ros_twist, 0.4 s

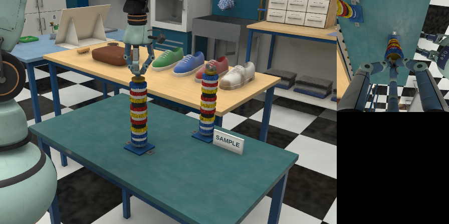R 399 -59 287, 1 0 -100, -91 41 -1, 13, tips 0 -12 146, 14 9 146, -12 8 146. Base. Camera -340 -803 612, 70 58 -41, 65 -76 2

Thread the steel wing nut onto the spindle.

twist: {linear: {x: 0.000, y: 0.000, z: -0.024}, angular: {x: 0.00, y: 0.00, z: 0.00}}
gripper: {position: 0.000}
thumb: {thumb_x: 0.000, thumb_y: 0.000, thumb_z: 0.000}
index: {index_x: 0.000, index_y: 0.000, index_z: 0.000}
middle: {middle_x: 0.000, middle_y: 0.000, middle_z: 0.000}
cmd_vel: {linear: {x: 0.000, y: 0.000}, angular: {z: 0.000}}
